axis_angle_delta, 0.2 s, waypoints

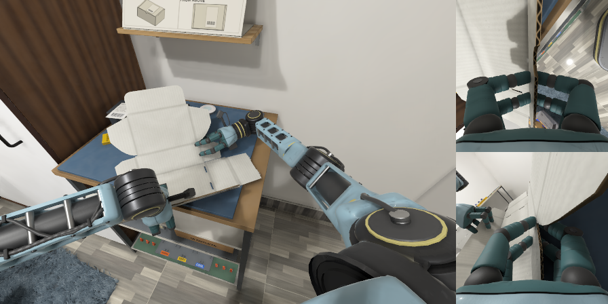R 590 -235 57, 15 96 -22, 81 -25 -53, 0, tips 19 1 129, 19 13 130, -19 8 129, -19 -4 129. L 446 -45 34, 40 -9 -91, -89 20 -41, 0, tips 19 6 107, 19 -6 107, -19 -6 107, -19 6 107. Base. Head -33 43. Camera 123 -46 506, 61 -40 -69, -54 -84 0

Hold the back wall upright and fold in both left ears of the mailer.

right position: 0.0 -0.1 0.0; rotation: -0.54 -0.84 0.05 0.4; thumb: 0.0 2.2 -1.7; index: 0.0 -3.9 -2.9; middle: 0.0 -3.5 -2.7; ring: 0.0 3.5 -3.0
left position: 0.0 0.0 -0.1; rotation: 0.37 0.72 -0.58 0.2; thumb: 0.0 -1.1 -0.9; index: 0.0 1.7 -1.7; middle: 0.0 1.7 -1.5; ring: 0.0 -1.7 -1.8
base: 0.0 0.0 0.0
